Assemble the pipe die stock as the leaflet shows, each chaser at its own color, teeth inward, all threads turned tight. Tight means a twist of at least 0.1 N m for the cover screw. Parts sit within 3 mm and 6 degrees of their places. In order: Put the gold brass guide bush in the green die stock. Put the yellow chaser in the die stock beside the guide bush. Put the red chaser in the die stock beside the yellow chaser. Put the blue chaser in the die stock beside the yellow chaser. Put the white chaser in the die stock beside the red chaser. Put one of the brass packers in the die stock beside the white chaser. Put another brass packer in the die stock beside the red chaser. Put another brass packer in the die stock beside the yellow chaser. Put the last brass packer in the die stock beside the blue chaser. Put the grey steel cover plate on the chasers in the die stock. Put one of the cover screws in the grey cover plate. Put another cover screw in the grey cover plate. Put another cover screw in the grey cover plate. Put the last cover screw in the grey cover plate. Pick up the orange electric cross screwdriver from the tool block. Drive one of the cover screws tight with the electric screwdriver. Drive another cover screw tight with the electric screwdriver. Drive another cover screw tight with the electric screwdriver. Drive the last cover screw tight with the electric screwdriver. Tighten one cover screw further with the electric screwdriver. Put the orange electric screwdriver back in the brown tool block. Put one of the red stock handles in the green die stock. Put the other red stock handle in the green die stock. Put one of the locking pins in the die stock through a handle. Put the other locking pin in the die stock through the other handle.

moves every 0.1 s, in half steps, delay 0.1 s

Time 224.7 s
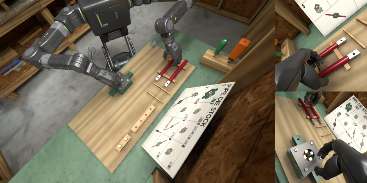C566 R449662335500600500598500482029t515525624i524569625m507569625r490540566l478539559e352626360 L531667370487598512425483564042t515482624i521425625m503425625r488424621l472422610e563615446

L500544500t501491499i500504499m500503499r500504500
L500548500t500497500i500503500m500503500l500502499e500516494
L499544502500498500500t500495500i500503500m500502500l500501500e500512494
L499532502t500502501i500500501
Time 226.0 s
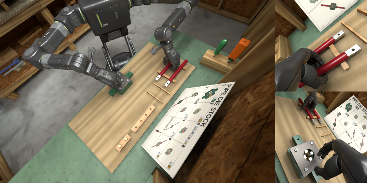C566 R449662335500600500598500482029t515525624i524569625m507569625r490540566l478539559e352627360 L531679369487598512424482563030t515476624i521431625m504431625r488430621l472428610e563619445

Lt500496500i500502500m500501500r500506500l500505499
Lt500502500i500501500m500501500r500501500l500503499
Lt500495498i500502499m500502499r500501500l500504500
Lt501487496i500507498m500506498
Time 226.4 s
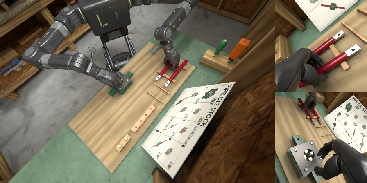C566 R449662335500600500598500482029t515525624i524569625m507569625r490540566l478539559e352627360 L531679369487598512424482563021t515472624i521436625m504436625r487436622l472436609e563619445

Lt502480494i500510497m500507498r500503499
Lr500503499
hold
hold
R499516502 L499478502
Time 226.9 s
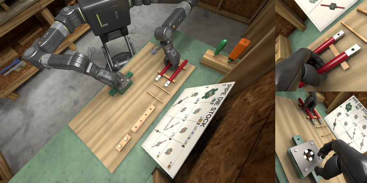C566 R449662335500600500598500482029t515525624i524569625m507569625r490540566l478539559e352627360 L531679369487598512425482563016t515469624i521438625m504438625r487437622l472440609e563619445

R499532502 L495458503498502499500
R497540503 L477442509496508499500
R499530502 L451444521494518498500
R497518503 L419454533493526496500
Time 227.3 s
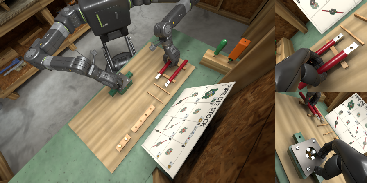C566 R449669335501600500598499482029t515525624i524569625m507568625r490540566l478539559e351630360 L527671371488599510428484567016t516469624i521437625m504438626r487438621l472440609e563616446

L397472544493530496500e492478488
Rm499502500 L387494546491530498500
L393508543491528498500t500483494i499510497r501502499
L413528534493526499500
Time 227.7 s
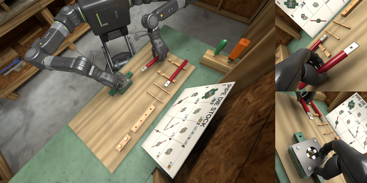C566 R449669335501600500598499483029t514525624i523569625m506569625r490540566l478539559e351629360 L507669379492600506442490581016t516469624i521437625m504438626r487438621l472440609e561613443

Rt501499501m500501501 L440538525493522499500
L470542514
Rt501498501 L486536507
L499522502
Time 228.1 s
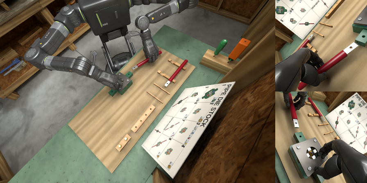C566 R449668335501600500598499483029t515525624i524569625m507569625r490540566l478539559e351629360 L499676382493600504450493586016t516468624i521437625m504438626r488438621l472440609e560618439

R499508502 Lt499484494m501506497r500501500
hold
Rt501498500
Rm499502500
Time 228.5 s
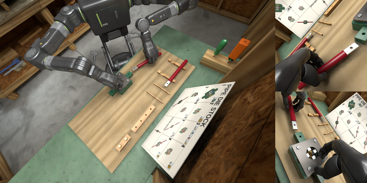C566 R449669335500600500598500483029t515525624i524569625m507569625r490540566l478539559e351629360 L500678382493600504450493586016t516469623i521438625m504438625r488438621l472440609e560618439

Rt502498500 L497490497504500495500
L492482494513500488500e473472461
Rt502498501m499502501 L488474490523498480500e460462439
Re500498500 L486470488526498475500e452458433
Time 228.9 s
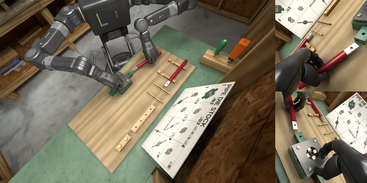C566 R449669335501600500599499483030t514524624i523569625m506569625r490540566l478539559e351629360 L499676381500599511449490586016t516469623i521438625m505438625r488438621l472440609e556614433

L486470488526498475500e448462437
Rt503498501 L486468488525498477500e447462445
L488476490521498481500
L489486491512500489500
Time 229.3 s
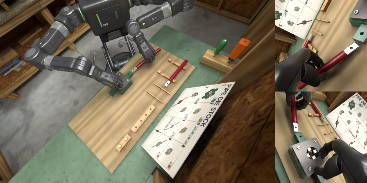C566 R449668335500600500599500483029t514525624i524569625m506569625r490540566l478539559e351628360 L497670379514595528446484583016t516469623i521438625m505438625r488438621l472440609e547608422

Rt503497501 L492494494
L494498495
Rm500502500 L497496495
hold
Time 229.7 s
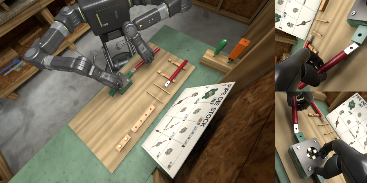C566 R449668335500600500599500483029t514525625i524569625m506569625r490540566l478539559e351628360 L496670378516594529446483582016t516469623i521438625m505438625r488438621l472440609e545608420

Rt504496500 L503490497t498484495r500502499
L504486495
L503490500496494505500
L498506512491486513500
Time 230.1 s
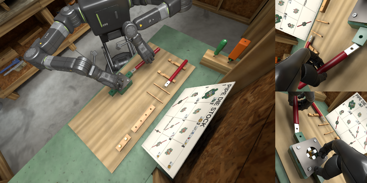C566 R449669335501600500599499483030t516524624i524569625m507570625r490540566l478539559e351629360 L496669377515595529445483582016t515469624i521438625m505438625r488438621l472440609e545607420

L492520525486478520500
Rt501498500m499501500 L488528529482472521500
Rt500504500i500498500m500498500r500500499l501500499 L483530530480470520500
Rt500505500r500500497l501500497 L477532527480470520500
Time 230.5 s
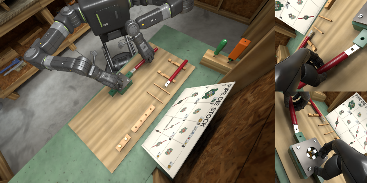C566 R449669335501600500599499483031t516524624i523569625m506570625r490540566l479539559e351629360 L494674381498598519434484574016t515469624i521438625m505438625r488438621l472440609e549612423

L477526520484478515500
Rt500506499i500498499m500498499r500500497 L485514508492488509500
Rt499504500i500499500r500500497l500501498 L492504501
Rt499503500i500501500r499501498
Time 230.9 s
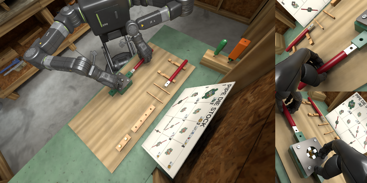C566 R449669335500600500598500482026t516526624i524566625m507567624r491540562l479539556e351629360 L490678383489599512428484568016t515469624i521438625m505438625r488438621l472440609e550616423

R502508501500500500500t499498500i500503501m500502501r500500502l500500502
Rt498498500r500500503l500499502
Rr500500502l500500502
Rr500500502l500500502 L500498500t499483495i500510497r500501500
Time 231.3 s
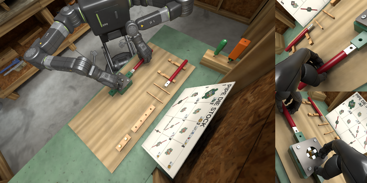C566 R449669335500600500598500482028t516524624i523567625m507568625r490540564l479539557e351628360 L490678383489599512428484568016t515469624i521438625m505438625r488438621l472440609e550616423

Rt498499500i501503500r500500502 L492498494e495494493
Rm500502500 L486498486e485492484
Ri501504500r500500501l500500501 L480496480
Rt497499501 L481496479
Ri500502501 L484496481
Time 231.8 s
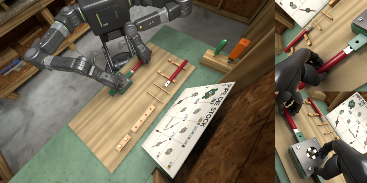C566 R449669335500600500598500482030t516524624i524569625m507569625r490540566l478539559e351629360 L487678380489599512428484568016t515468624i521437625m505438625r488438621l472440609e547615420

Rm499502501 L486496486
Rt497499500i500499500 L491496489497500500500
R497508500i500499500m500500501 L491496492
hold
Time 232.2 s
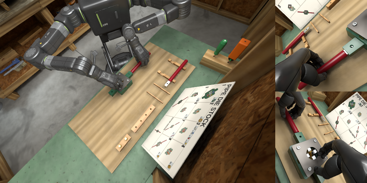C566 R449668335500600500598500483031t515524625i524570625m506570625r490540566l478539559e352628360 L485678378489599512428484568016t515468624i521437625m505438625r488438621l472440609e545615418

hold
Ri499499500
hold
Rm500501500
Rt498500500 Lt500492498i500506499m500503499r500501500
R497504500 Lt500501500i500501500m500501500r500501500
R497502500 L498492499i500499500m500499500r500499500l500499500
R497500500t498500500 L498490499t500501500i500498500m500498500r500498500l500498500
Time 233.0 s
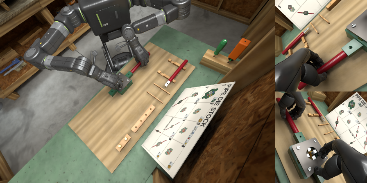C566 R449668335500600500598500482031t515524625i523570626m506569625r490540566l478539559e351629360 L485678377489599511428484568019t515470624i521437626m504437626r488438621l472440609e544615417

R497498500 L499482502t500501500i500498500m500498500r500497500l500497500
R497496500 L500468503t500502500i500497500m500497500r500496500l500496500
R500488500t499500500 L500446503t500508500i500493500m500492500r500492500l500491500
R500472500t501500500m499499500 L500426503r500492500l500490500
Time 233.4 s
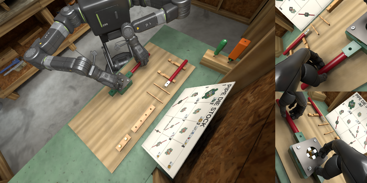C566 R449668335500600500598500483031t513524624i523569626m507571626r490540566l478539559e351628360 L485674377489599511428485568023t515472624i521434626m504434626r488434621l472436610e544612418

R500458500 L500422503l501490500e500456513
R500452503m500499500 L500434503
R500462503t501500500 L500456503
R500478503
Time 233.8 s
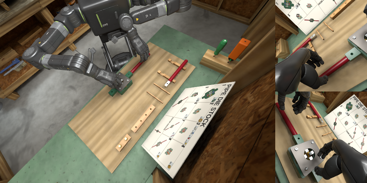C566 R449661335500600500598500482030t514524624i523569626m506569626r490540566l478539559e352625360 L485661377489599511428485568036t515478624i521428626m504428626r488427621l473425610e544605420

L502494501
hold
hold
hold
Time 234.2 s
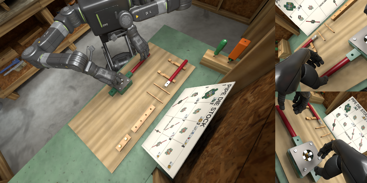C566 R449660335500600500598500482030t515524624i523569626m506569626r490540566l478539559e352625360 L485659377489599511428485568036t515478624i521428626m504428626r488427621l473425610e544605420

hold
R502498504
hold
L500500503
hold
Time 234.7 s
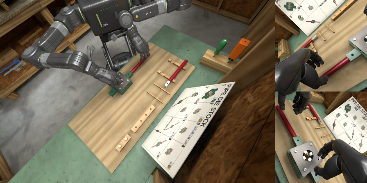C566 R449660335500600500598500482030t515524624i523569626m506569626r490540566l478539559e352625360 L485660377489599511428485568036t515478624i521428626m504428626r488427621l473425610e544605420

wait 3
B502495502
B506486506
B510476511
B514466515
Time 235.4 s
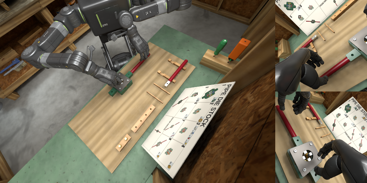C566 R449659333500600500599500484030t515524624i523569626m506569626r490540566l478539559e350625355 L484660376489599511427485567036t515478624i521428626m504428626r488427621l473425610e541605418

L494498498 B519457518
B522450522
B525444525
B527440526
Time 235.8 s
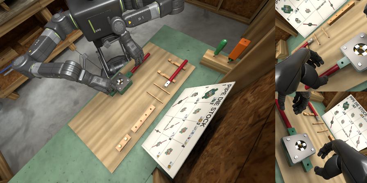C566 R441660320500600500599500489030t515524624i523569626m506569626r490540566l478539559e342625335 L474660364489599511424484563036t515478624i521428626m504428626r488427621l473425610e529605410

R500496503 B529436528
B529434528
B528435528
B528436528
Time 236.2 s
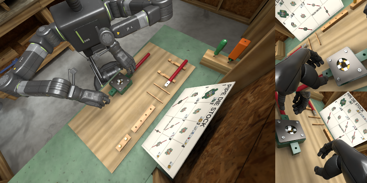C566 R433660301500600500600500497030t515524624i523569626m506569626r490540566l478539559e332625308 L462660348488599510419484557036t515478624i521428626m504428626r488427621l473425610e513605398

B526441526
B523447523
B520453520
B517460518
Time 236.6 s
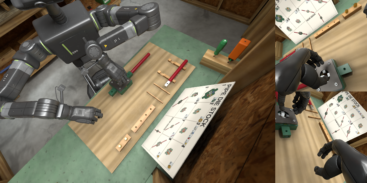C566 R426660283500600500600500504030t515524624i523569626m506569626r490540566l478539559e326625284 L452660332487599509415485551036t515478624i521428626m504428626r488427621l473425610e500605386

B513470513
B509480509
B505490505
hold
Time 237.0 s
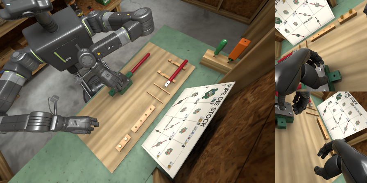C566 R424660275500600500600500508030t515524624i523569626m506569626r490540566l478539559e324625274 L448660324487599508413485548036t515478624i521428626m504428626r488427621l473425610e495605382

hold
hold
hold
hold
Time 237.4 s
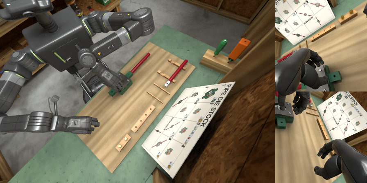C566 R425660275500600500600500508030t515524624i523569626m506569626r490540566l478539559e324625275 L448659325487599508413485547036t515478624i521428626m504428626r488427621l473425610e495605381

hold
hold
R510500482500496500500 L522498511498502499500
R519502456500492500500 L548500520t500503500i500497499m500497499r500497500l500497500
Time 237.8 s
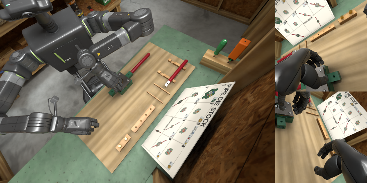C566 R424660275500600500600500508030t515524624i523569626m506569626r490540566l478539559e325625274 L448660325487599508413485548036t515478624i521428626m504428626r488427621l473425610e495605382

R534506424500486500500 L582502530497504497500
R544506406500482500500 L602504537497506497500i500497500
R547510398500480500500 L611504542498506496500m500499500
R546512400497480500500 L608504542498506496500e533524612
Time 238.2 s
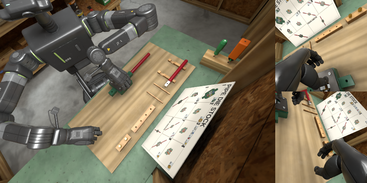C566 R431661259500600501598500518030t515524624i523569626m506569626r490540566l478539559e338628274 L464660330489599507415487550042t514481624i521425625m504425625r488424622l473422610e503610400

R539520407497480500500 L608502542497506495500e522520610
R533532418497482500500 L616502543495508493500e515522618
R523544439498484499500 L621504546497508495500
R514548462498490499500 L630504548497508495500
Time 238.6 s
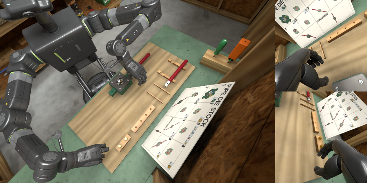C566 R439666242500600501595500530030t515524624i523569626m506569626r490540566l478539559e358629277 L486661338492600506417491555042t514481624i521425626m504425625r488424622l473422610e507614422

R504542483497494500500 L633504550495508496500
R498522496 L636502550494508495500
R496508499 L636502550495508493500
R497498500500500500500 L634502549495508493500
